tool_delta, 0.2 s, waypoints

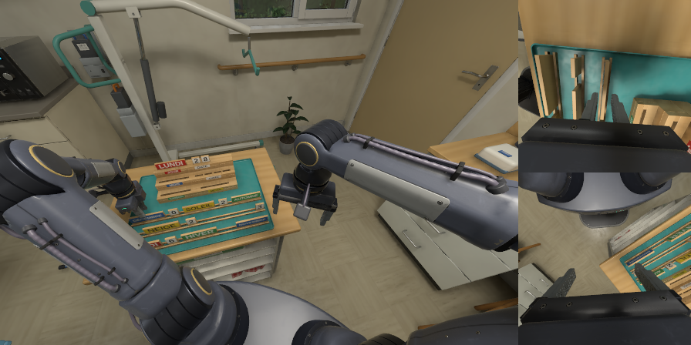R 103 408 241, 0 100 0, -96 0 27, 110. L -456 613 375, 0 100 0, -25 0 97, 24. Base. Camera 1433, 0 72 69, 100 0 0

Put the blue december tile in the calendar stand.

R500500500500500500500 L501500512 B500500500
